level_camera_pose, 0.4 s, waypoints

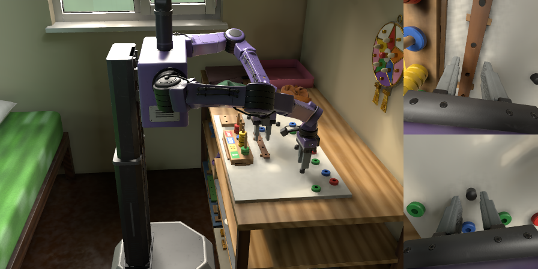R 397 859 1341, 0 100 0, -9 0 100, 32. L 260 853 1531, 0 100 1, 100 0 9, 38. Base. Camera 920, 0 48 88, 100 0 0
R599715585500600500491500600032 L565713633500600501600500509038 B500500500

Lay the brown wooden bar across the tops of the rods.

L565718633500600501600500509038
